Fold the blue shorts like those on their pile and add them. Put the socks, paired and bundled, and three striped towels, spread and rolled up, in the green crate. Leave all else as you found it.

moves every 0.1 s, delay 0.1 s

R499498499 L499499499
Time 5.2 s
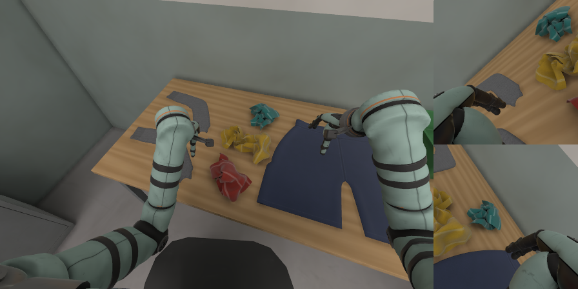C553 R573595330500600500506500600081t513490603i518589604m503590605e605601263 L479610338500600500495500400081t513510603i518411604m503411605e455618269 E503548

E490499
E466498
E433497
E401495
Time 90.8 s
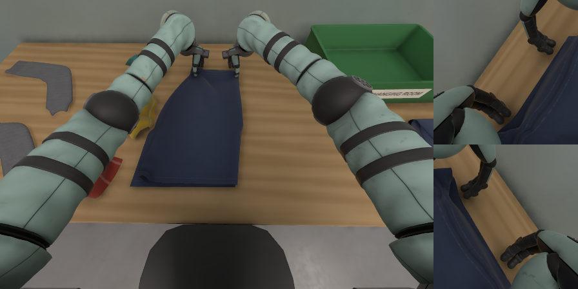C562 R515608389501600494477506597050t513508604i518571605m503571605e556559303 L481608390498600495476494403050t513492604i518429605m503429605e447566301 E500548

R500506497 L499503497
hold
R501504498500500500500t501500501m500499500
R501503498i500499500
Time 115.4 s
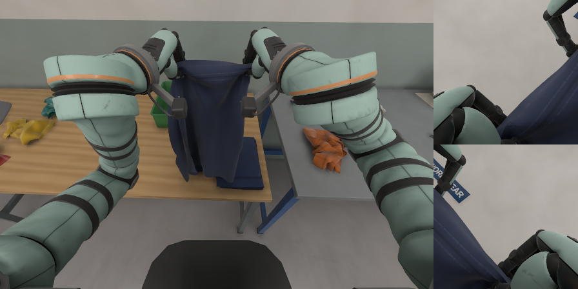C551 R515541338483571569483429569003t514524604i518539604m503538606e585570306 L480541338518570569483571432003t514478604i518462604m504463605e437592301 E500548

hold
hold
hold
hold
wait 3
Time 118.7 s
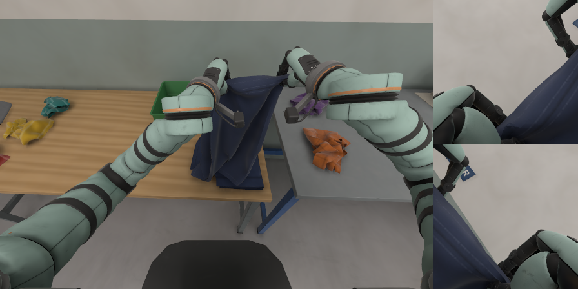C551 R538552347495573569474433569003t514524604i518539604m503538606e609574288 L504557348528568568491572431003t513478604i518462604m504463605e435594299 E500548

hold
hold
hold
hold
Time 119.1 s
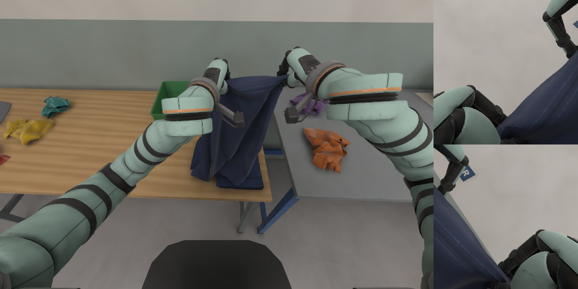C551 R538552347495572569474433569003t514524604i518539604m503538606e609574288 L505557348529567568491573432003t513478604i518462604m504463605e435595299 E500548

L498499499
R498498499 L497499499
hold
hold
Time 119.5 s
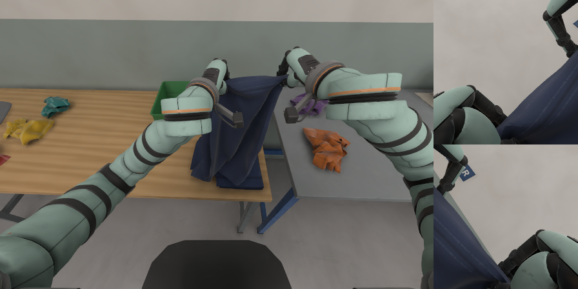C551 R538552348495573569474433569003t514524604i518539604m503538606e609574288 L504557348529567568491573432003t513478604i518462604m504463605e435595298 E500548

hold
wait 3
R498492498 L498493498500500499500
R497485497500500499500 L496488498500500498500
R494480497500500497500 L494484497500500497500
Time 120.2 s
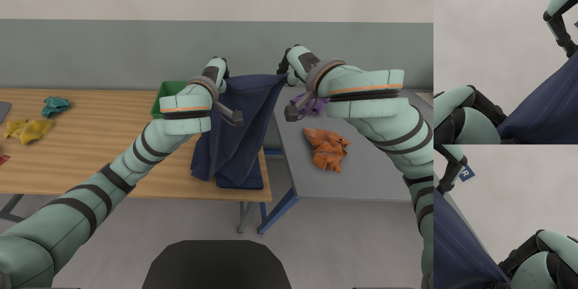C551 R538550347495573569474433569003t514524604i518539604m503538606e608574289 L504555348529567568492573432003t513478604i518462604m504463605e435595299 E500548

R491476496500500496500 L492481497500499497500
R489475496501500496500 L489480496500499496500
R486476495501500496500 L486481495500500496500
R483478495500500496500 L483484495500500496500e494497501
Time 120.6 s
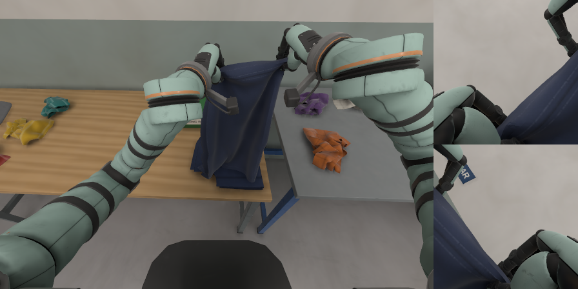C551 R534541347499572569471434569003t514524604i518539604m503538606e604566295 L500548347532566568496572431003t513478604i518462604m504463605e437593300 E500548

R481481495500500496500 L481487495501500495500e491499500
R478483494500500495500 L479489495501499495500e490502498
R477486494500500496500i496478486 L479491495500500496500
R482489495500500497500 L483493495500500497500
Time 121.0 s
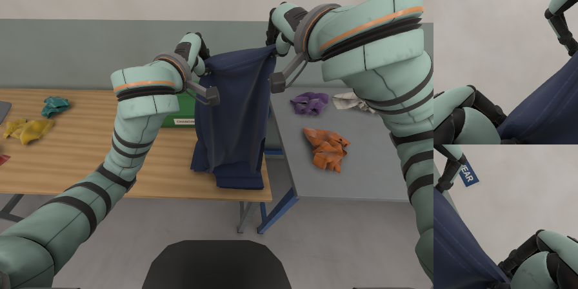C551 R526534345504573569466436569003t515524604i518539604m503538606e596556303 L492543346537564568501573431003t513478604i518462604m504463605e435593300 E500548

R488493496 L489496496
R494495497 L495497498500500499500
L499498498
hold
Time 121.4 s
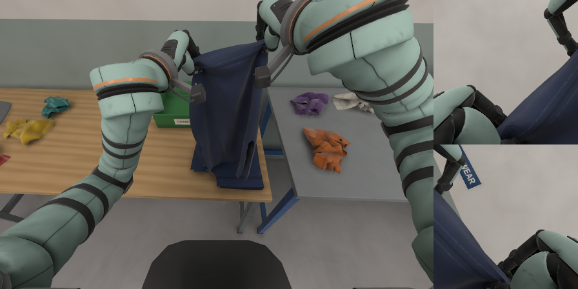C551 R522532344506573568465437570003t515524604i518539604m503538606e591552306 L488542345539563567503572431003t513478604i518462604m504463605e433594299 E500548

hold
hold
hold
hold
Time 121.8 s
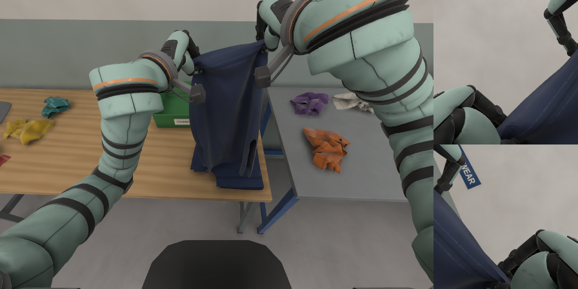C551 R522532344505573568465437570003t515524604i518539604m503538606e591552306 L488542345538563567503572431003t513478604i518462604m504463605e433594299 E500548

hold
hold
hold
hold
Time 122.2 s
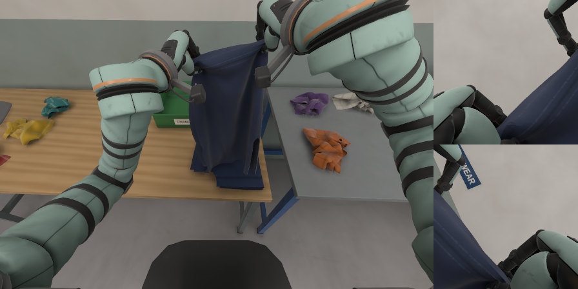C551 R522532344505573569465437570003t515524604i518539604m503538606e591552306 L488542345538563567503572431003t513478604i518462604m504463605e433594299 E500548

hold
hold
hold
hold
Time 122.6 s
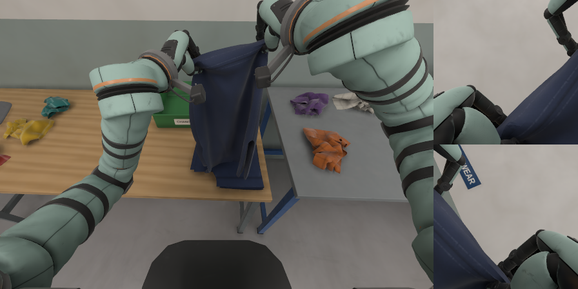C551 R522532344505573568465437570003t515524604i518539604m503538606e591552306 L489542345538563567503572431003t513478604i518462604m504463605e433594299 E500548

hold
hold
hold
hold
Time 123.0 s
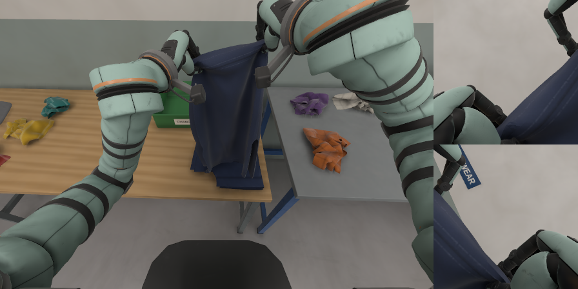C551 R522532344505573568465437570003t515524604i518539604m503538606e591552306 L488542345538563567503572431003t513478604i518462604m504463605e433594299 E500548

hold
hold
hold
hold
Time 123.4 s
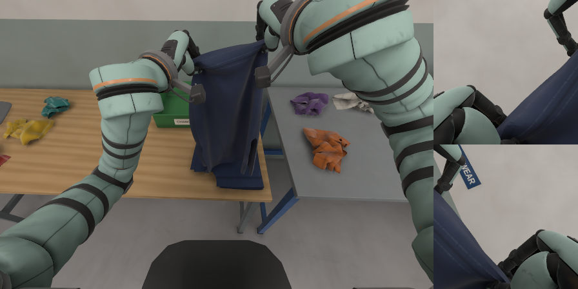C551 R522532344505573568465437570003t515524604i518539604m503538606e591552306 L488542345538563567503572431003t513478604i518462604m504463605e433594299 E500548

hold
hold
hold
hold
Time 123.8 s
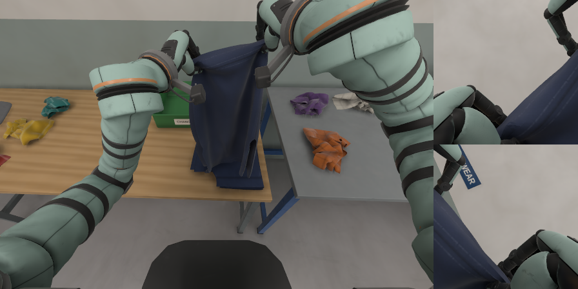C551 R522532344505573568465437570003t515524604i518539604m503538606e591552306 L488542345538563567503572431003t513478604i518462604m504463605e433594299 E500548

hold
hold
hold
hold
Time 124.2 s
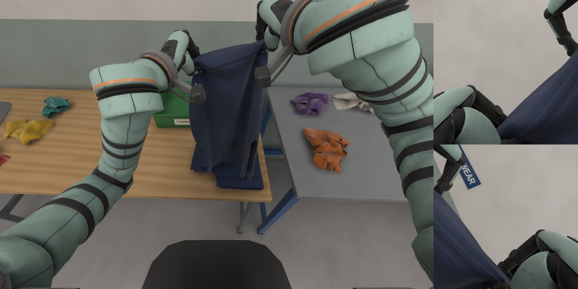C551 R522532344505573568465437570003t515524604i518539604m503538606e591552306 L488542345538563567503572431003t513478604i518462604m504463605e433594299 E500548

hold
hold
hold
hold
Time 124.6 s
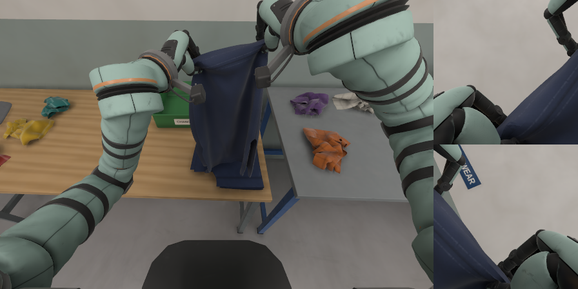C551 R522532344505573568465437570003t515524604i518539604m503538606e591552306 L488542345538563567503572431003t513478604i518462604m504463605e433594299 E500548

hold
R501501496500500501500 L501499497500500501500
R503504494500500502500 L502500495501500503500
R506506493501500504500 L504501493501500504500
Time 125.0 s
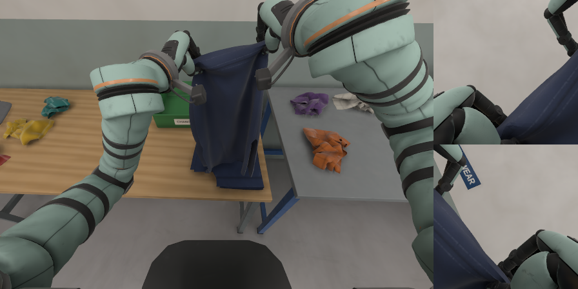C551 R522533343505573568466437570003t515524604i518539604m503538606e591552306 L489542344538564567502572431003t513478604i518462604m504463605e433594299 E500548

R507508491501500505500 L505501491500500505500
R508509490500500505500 L505501490500500506500
R507509491500500505500 L505501491501500506500
R505507493500500504500 L504501493501500504500
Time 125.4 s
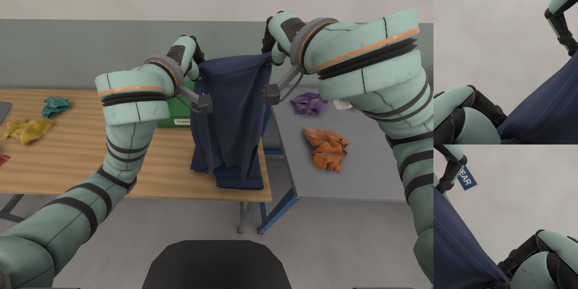C551 R525537340499572569471434569003t515524604i518539604m503538606e595557303 L491544341532566568496573432003t513478604i518462604m504463605e435594299 E500548

R503504495500500503500 L502500495500500503500
L500499496
hold
R499498498
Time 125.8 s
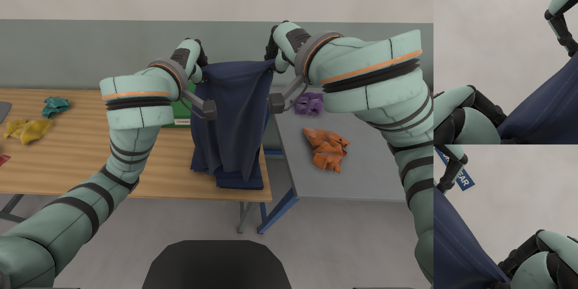C551 R526539339496572569473433569003t514524604i518539604m503538606e597560301 L492544340530567568493573432003t513478604i518462604m504463605e437594299 E500548

hold
hold
hold
hold
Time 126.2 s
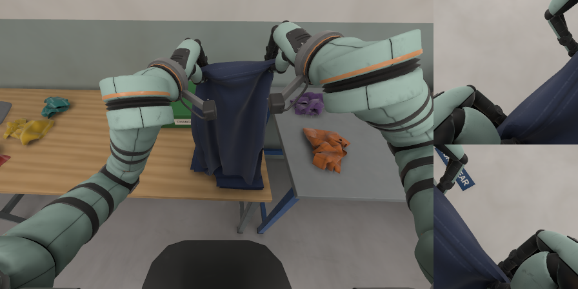C551 R526539339497572569473433569003t514524604i518539604m503538606e598560301 L492544340530567568493573432003t513478604i518462604m504463605e437594299 E500548

R500498498
hold
hold
hold
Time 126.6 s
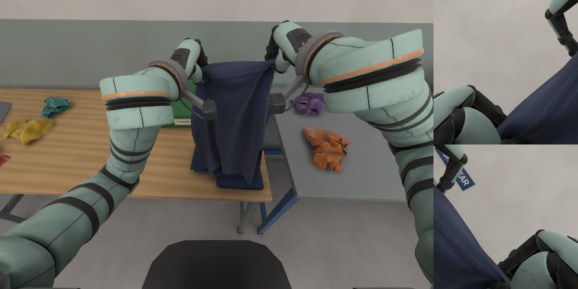C551 R527539339497572569473433569003t515524604i518539604m503538606e598560301 L492544340530567568493573432003t513478604i518462604m504463605e437594299 E500548

hold
hold
hold
hold
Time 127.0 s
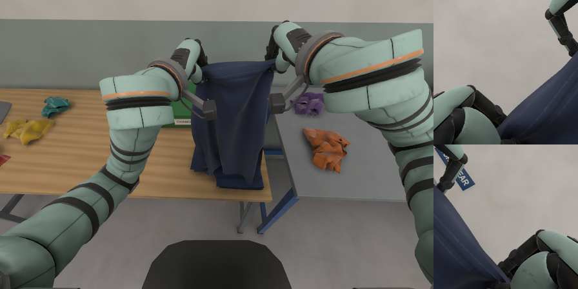C551 R527539339497572569473433569003t515524604i518539604m503538606e598560301 L492544340530567568493573432003t513478604i518462604m504463605e437594299 E500548

hold
hold
hold
hold
hold
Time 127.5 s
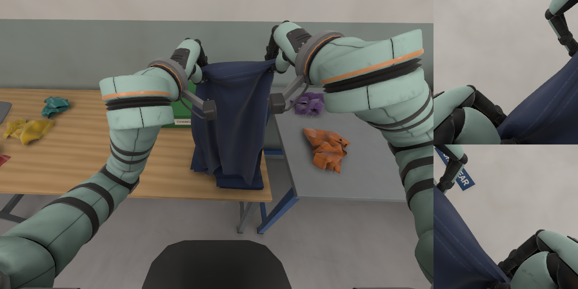C551 R527539339497572569473433569003t515524604i518539604m503538606e598560301 L492544340530567568493573432003t513478604i518462604m504463605e437594299 E500548

hold
hold
hold
hold
R500501501500500501500 L500502502
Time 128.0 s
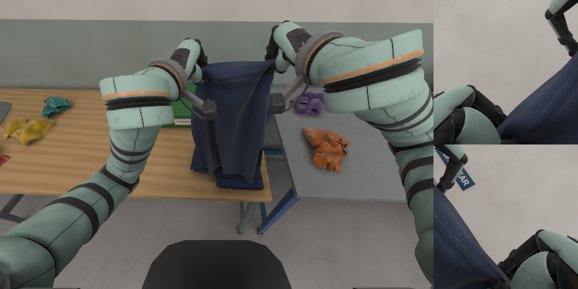C551 R527539339497572569473433569003t515524604i518539604m503538606e598560301 L492544340530567568493573432003t513478604i518462604m504463605e437594299 E500548

R500505506 L501506507
R501509511 L501509511e484500499
R501511514 L501511514
R502511515 L502511515
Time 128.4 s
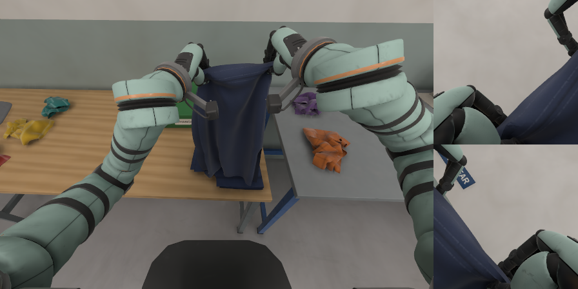C551 R527543343496573569474433569003t514524604i518539604m503538606e598563300 L493548344529567568493573432003t513478604i518462604m504463605e433594299 E500548

R502511515500500501500 L502510515
R503511515 L503510515500501501500
R504510515 L504510515
R504509515501500501500 L504509515501500500500
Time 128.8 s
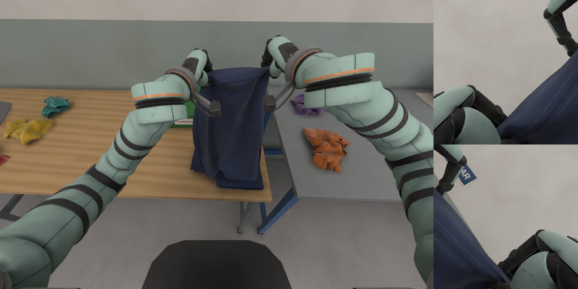C551 R528548351495573568474433570003t514524604i518539604m503538606e600568298 L494553352529568568492572431003t513478604i518462604m504463605e429594298 E500548

R504510516 L503509516
R504510516 L503509516500500501500e493495502
R504510515500500501500 L504509516
R504510515 L504509515
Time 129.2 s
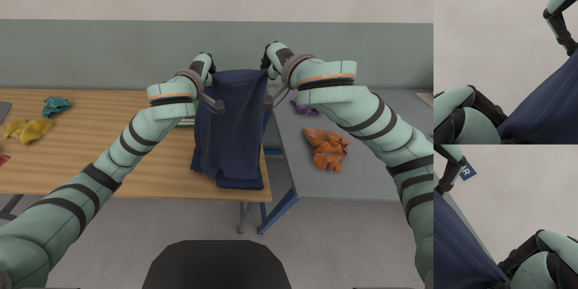C551 R530553358495572569475432569003t514524604i518539604m503538606e602572295 L496558360528568568491572431003t513478604i518462604m504463605e426593298 E500548

R504511515501500501500 L503509515
R504511515 L503509515501500501500
R504511515500500501500 L503510515
R503511515 L503510515500500501500
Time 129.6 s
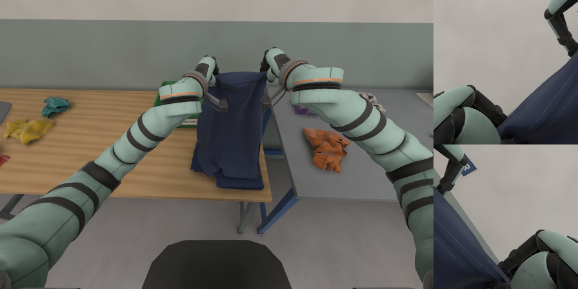C551 R532559366494572569476432569003t514524604i518539604m503538606e603575293 L498563367527568568491572432003t513478604i518462604m504463605e426592299 E500548

R503511514501500501500e501503498 L503510514
R503511514501500502500 L503510514500500501500
R503511514 L502510514
R503509510 L502507510501501501500
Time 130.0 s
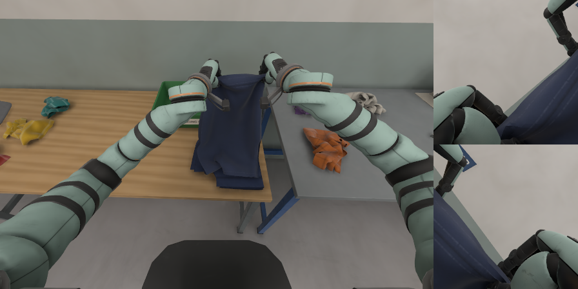C551 R534565373492572569478431569003t514524604i518539604m503538606e603576292 L500569374526569568489572431003t513478604i518462604m504463605e427591300 E500548

R502505506 L501504506e498495503
R500501502 L500501502500500500500
hold
hold
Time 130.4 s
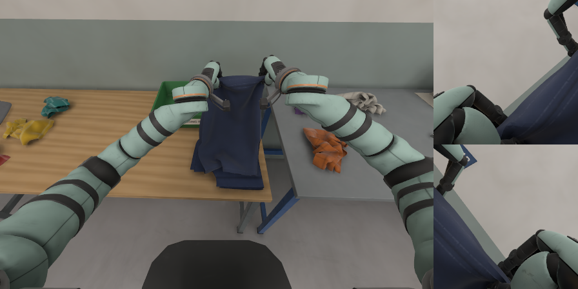C551 R535568376492572569477431569003t514524604i518539604m503538606e602578292 L500571377526569568489572432003t513478604i518462604m504463605e426590300 E500548

hold
hold
hold
hold
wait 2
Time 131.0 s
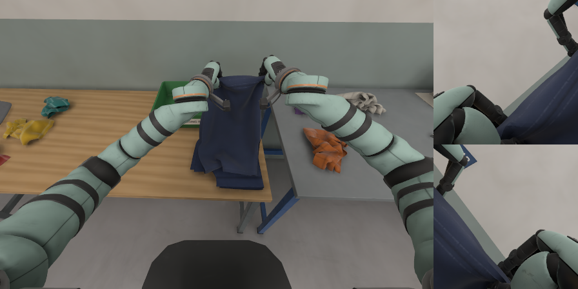C551 R535568376492572569478431569003t514524604i518539604m503538606e602578292 L500571377526569568489572432003t513478604i518462604m504463605e426590300 E500548

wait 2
R499500504 L499500503
R500503509500500501500 L499503509
R500506514 L499505514
R500507517 L499507516501500501500
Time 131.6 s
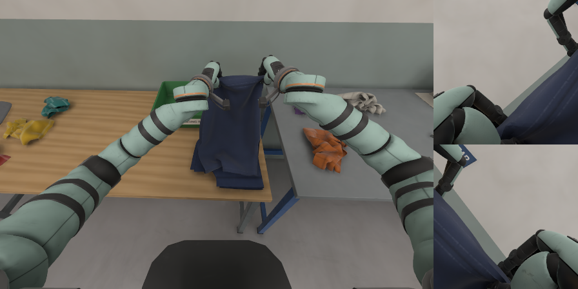C551 R535569379492572569478431569003t514524604i518539604m503538606e602578293 L500573380526569568489572432003t513478604i518462604m504463605e427590301 E500548

R500508518500499501500 L499508517
R500509517 L499508517
R500510517501500501500 L500508517500500500500
R500510517 L500508517500500501500
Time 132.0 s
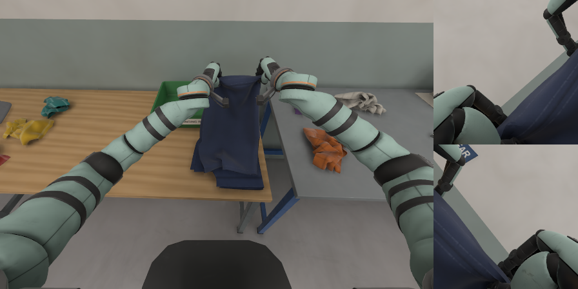C551 R535574387490572568478431569003t514524604i518539604m503538606e599579294 L500577388525569568488572432003t513478604i518462604m504463605e428588302 E500548

R500510516500500501500 L500509516
R500511516500500502500 L500510516500500502500e506492505
R501512516 L500509515e507491506
R501512514501500501500 L500509514501500501500e508493504
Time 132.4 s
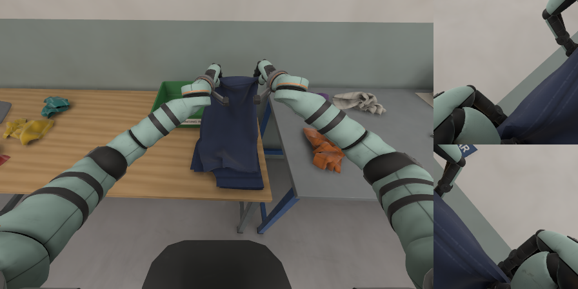C551 R535580396489572569480431569003t514524604i518539604m503538606e595580296 L501582397523570568486572432003t513478604i518462604m504463605e431585304 E500548

R501509511501500501500 L500507511501500501500
R501505507500500501500 L500504507
R500502502
R499499499
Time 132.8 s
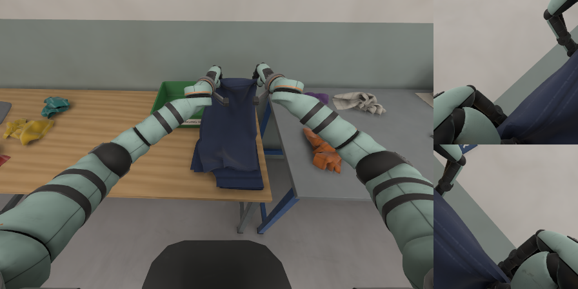C551 R536584401488572569481431569003t514524604i518539604m503539606e592581297 L501586401523569568485572432003t513478604i518462604m504463605e434583305 E500548

hold
hold
L499498499
hold
hold
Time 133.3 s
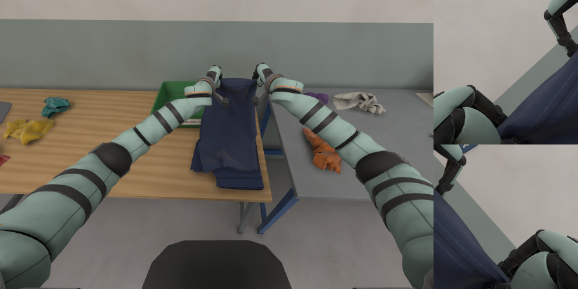C551 R536584401488572569481430569003t514524604i518539604m503539606e592581297 L501586402523569568485572432003t513478604i518462604m504463605e434583305 E500548

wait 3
R500503496 L500502496500500501500
R501508493501500501500 L500507493
R501513490 L501512490500500501500
R502516488500501502500e503513491 L502514488500500502500
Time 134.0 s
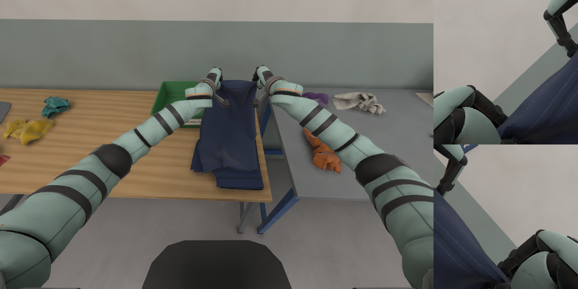C551 R536586399487571569481430569003t514524604i518539604m503539606e592583296 L502588400522570568485571432003t513478604i518462604m504463605e434585304 E500548

R502517486 L502515487500500502500
R501517485501500501500 L502515486500500502500
R501516485501500501500 L502515484
R501516484500500501500 L501515483500500501500
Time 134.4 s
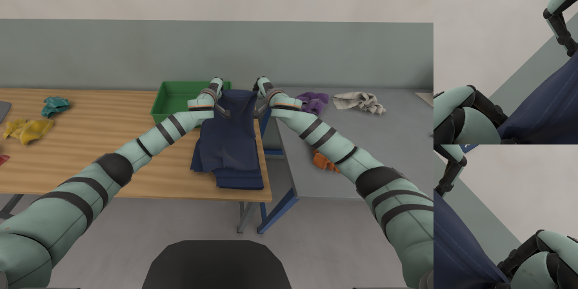C551 R537594394486571569483429569003t514524604i518539604m503539606e594590291 L503595395520571568483571432003t513478604i518462604m504463605e433590301 E500548

R501515483 L501514483
R500514482500500501500 L501513482
R500514482 L500513482e495510491
R501514482 L500513482500500501500
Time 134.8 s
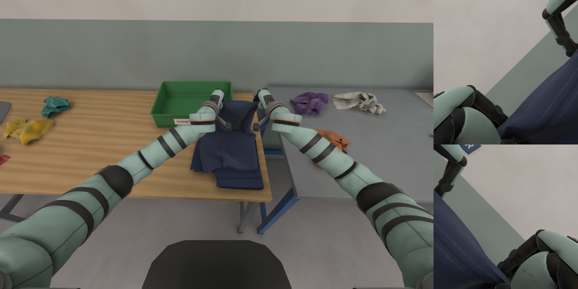C551 R538602387485571569484429569003t514524604i518539604m503539606e595596284 L503602388519571568482571431003t513478604i518462604m504463605e433597296 E500548

R501514482 L501513482
R500514482500500501500 L501514482
R500515482 L500514482
R501515483499500500500 L500514483
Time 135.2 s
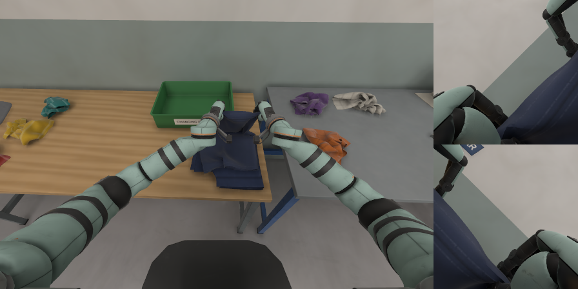C551 R538608381485571569485429569003t514524604i518539604m503539606e596603277 L504608382518571568481570431003t513478604i518462604m504463605e431602292 E500548

R501515484e504506488 L501515483499500501500
R500515484e503506487 L501515483
R500515484499500500500e501508485 L500516484499500500500
R500515483 L500515484
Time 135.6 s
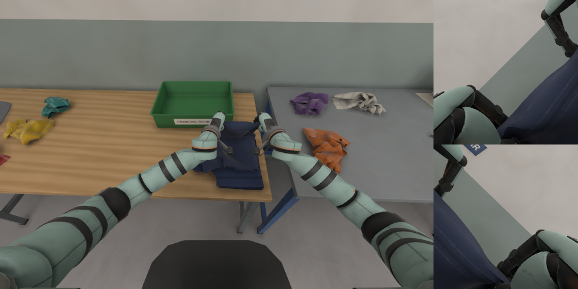C551 R539616373485571569485430570003t514524604i518539604m503539606e597606270 L504616374518572567481569431003t513478604i518462604m504463605e430608286 E500548

R500516483499499499500 L500515483499501500500
R500516484 L500516483
R500516484499500500500 L500516484499500500500
R500515484 L500515484e499507490
